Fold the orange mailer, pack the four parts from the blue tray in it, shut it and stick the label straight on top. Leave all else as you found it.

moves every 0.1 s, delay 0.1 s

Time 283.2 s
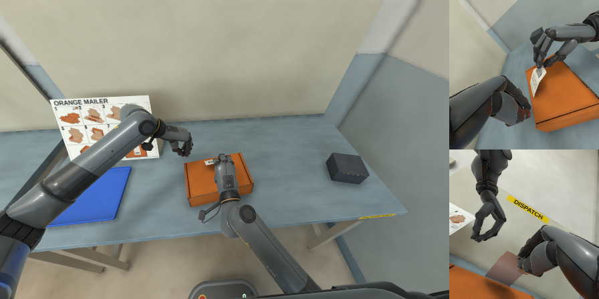C547 R496622342480547586503412548000t517540623i524552625m506553625r487551620e570624224 L463621353501600500412501453000t517459623i524448624m506450624r487448621e395588269

R503509491
R502510492
R502511492
R502511493
R502511494499500500500
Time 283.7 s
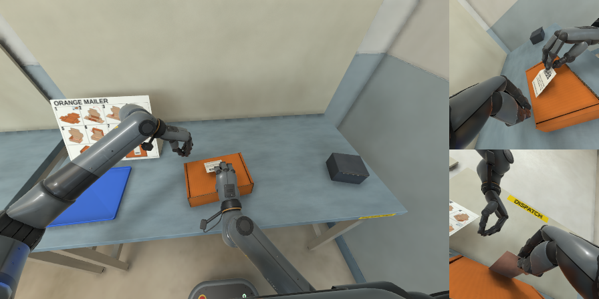C547 R497627337480547586503412548000t517540623i524552625m506553625r487551620e572623220 L463621353501600500412501453000t517459623i524448624m506450624r487448621e395588269

R501511494
R501511495497500499500
R501511496494500499500
R501510497492500498500
R501508497492500498500
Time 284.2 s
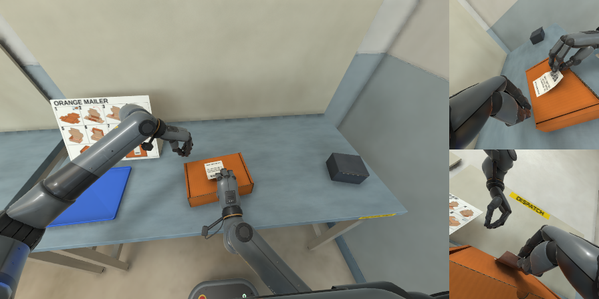C547 R498633334480551584502415553000t517540623i524552625m506553625r487551620e573622218 L463621353501600500412501453000t517459623i524448624m506450624r487448621e395588269

R501505498
hold
hold
L512504497500497500500
L524508495500493500500
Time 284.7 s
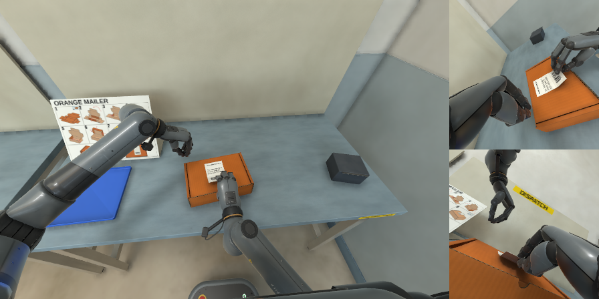C547 R498636333481557580501419558000t517540623i524552625m506554625r487551620e572622216 L463621353501600500412501453000t517459623i524448624m506450624r487448621e395588269

L532511493500490500500
L536512492501489500500
L537513492501490500500
L536513493500490500500
L530513494500492500500
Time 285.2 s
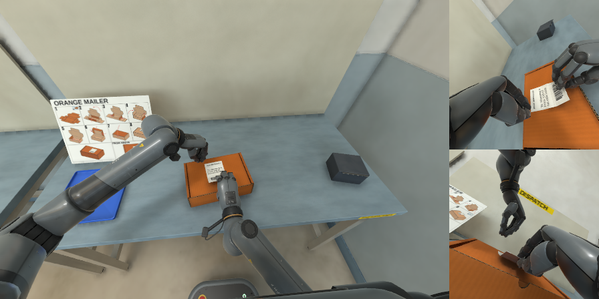C547 R498636333481557580501419558000t517540623i524552625m506554625r487551620e572622216 L482628349501600500422501437000t517459623i524448624m506450624r487448621e404597270

L524515496501496500500
L517517498
L512516499
L508514499500499500500
L505511499
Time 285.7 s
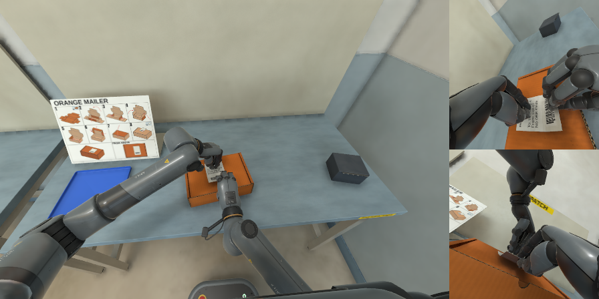C547 R498636333481557580501419558000t517540623i524552625m506554625r487551620e572622216 L492635348501600501426501433000t517459623i524448624m506450624r487448621e409601271

L501509500
L500509500
L500508499t501494497i500504498m500502499
R500499500t502510497m500496498 Lt502483493i499510496m500505498
Rt503512496 Lt504475488i499515493m500507496
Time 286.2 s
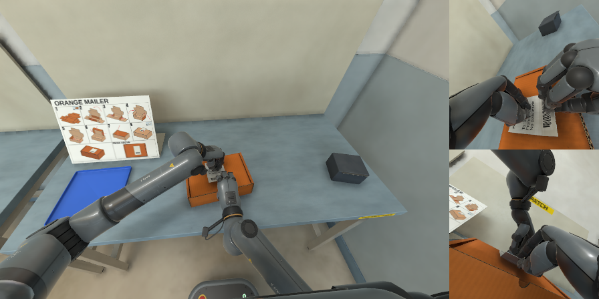C547 R498637333481557580500419558000t517538624i524551624m506553625r487553621e572622217 L493639348501600501426501432000t517459623i524448624m506450624r487448621e411602271

Rt503513495i500496498 Lt504475488m500507496
Rt503514495i500495498r500496498 L499506500
L499507500i499514494
Rt502513496
hold
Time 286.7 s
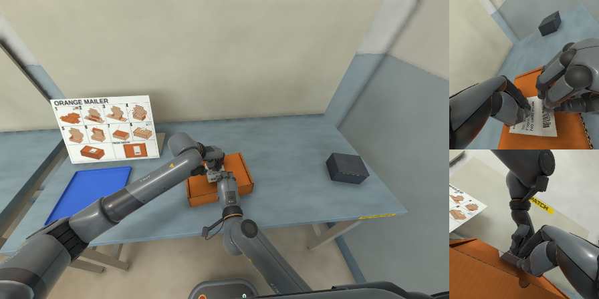C547 R498636333481557580500419558000t517538624i524550624m506553624r487554621e572622217 L493639348501600501426502432000t516456622i524450624m506451624r487448621e410602270

hold
hold
R500500501500500500500
hold
hold
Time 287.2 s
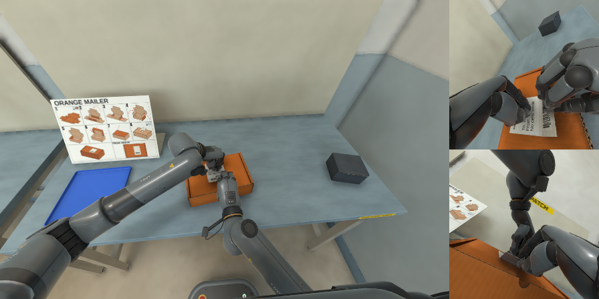C547 R498636333481557580500419558000t517538624i524550624m506553624r487554621e572622217 L493639348501600501426502432000t516456622i524450624m506451624r487448621e411602270

hold
Rt502508497i500498499m500498499r500497499
Rt500501500i500499500m500499500r500499500
Rt500499500i500501500m500501500r500501500
Rt500499500i500502500m500502500r500502500
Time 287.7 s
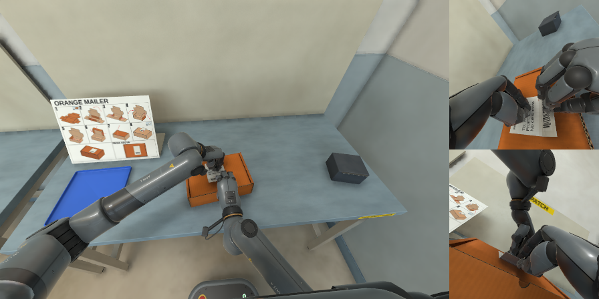C547 R498636334481557580500419558000t517538624i524550624m506553624r487555621e572622217 L493639348501600501426502432000t516456622i524450624m506451624r487448621e410602270

Rt500498500i500503500m500503500r500503500
Rt500498500i500504500m500503500r500503500 L499507500
Rt500493499i501509500m500507500r499507500
Rt501492499i501510500m500508500
Rt501493499i501508501
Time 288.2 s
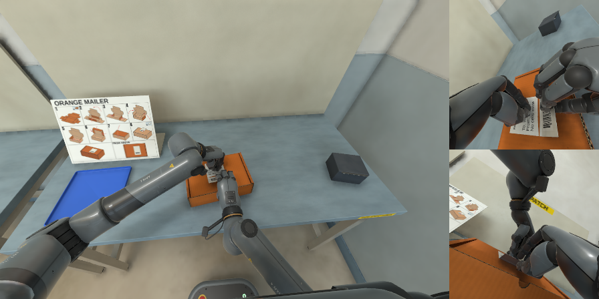C547 R498636334481557580500419558010t516531624i524557624m506559624r486561621e572622217 L493639348501600501426502432000t516456622i524450624m506451624r487448621e410602270

hold
R500500499
R500500497
R500499496
R500499495
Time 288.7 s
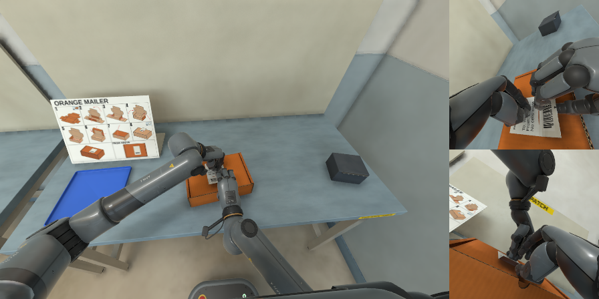C547 R498636334482557580500419558019t517528623i525563625m506564624r486563621e572622217 L493639348501600501426502432000t516456622i524450624m506451624r487448621e410602270

R501499494
R501499492t501499500
R502499491
R502498490t500501500
R503496489
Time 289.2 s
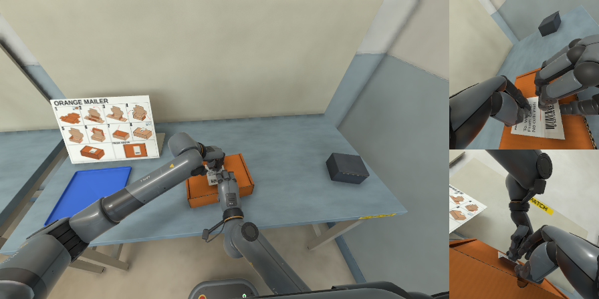C547 R499636331481557580500419558020t518527623i525563625m506564624r486563621e573621214 L493639348501600501426502433000t515456622i524450624m506451624r487448621e410602270

R505494490t499503500
R508492492 L498508500
R514489492
R523485494
R533482498
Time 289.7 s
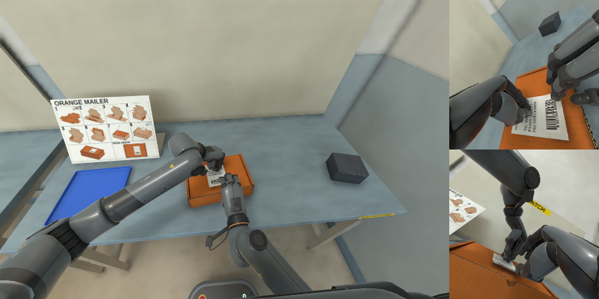C547 R503632325481557580500419558017t517530623i525563625m506564624r486563621e577619210 L493639348502600501426502432000t515456622i524450624m506451624r487448621e411603270

R539482503
R542484507
R536487508
R519493506
R505499503
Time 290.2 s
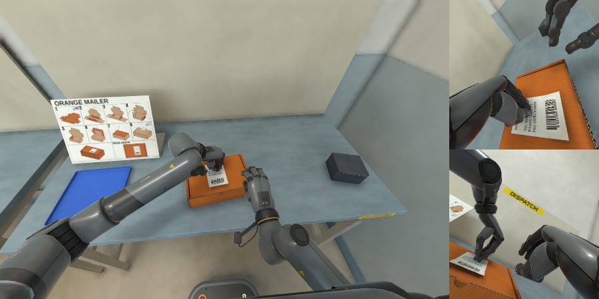C547 R524622327481557580500419558017t517530623i525563625m506564624r486563621e594609207 L493639348501600501426502432000t515456622i524450624m506451624r487448621e410603270

hold
hold
hold
hold
R500502502
R500502503
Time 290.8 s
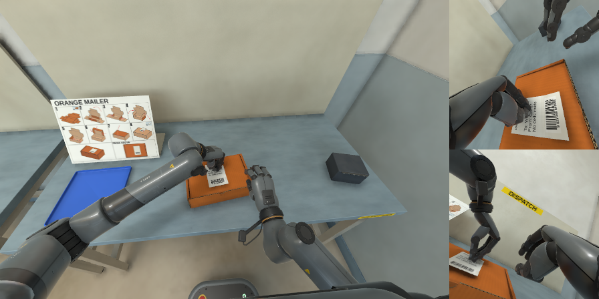C547 R524622327481557580500419558017t517530623i525563625m506564624r486563621e594610207 L493639348502600501426502432000t515456622i524450624m506451624r487448621e410603271

hold
hold
hold
L497508503
L497507509499501501500
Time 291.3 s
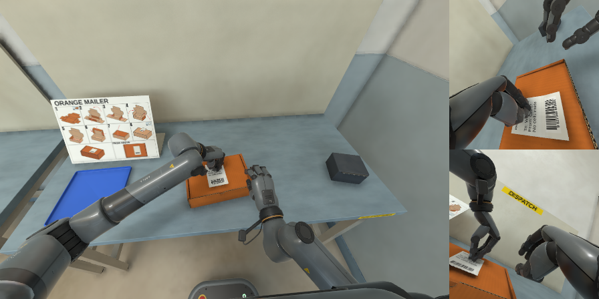C547 R524623327481557580500419558017t517530623i525563625m506564624r486563621e594610207 L493639348502600501426502432000t515456622i524450624m506451624r487448621e410603271

L496506511
R500501502 L497505506
L500505497
L502505489
L503505482m500508496r500502500
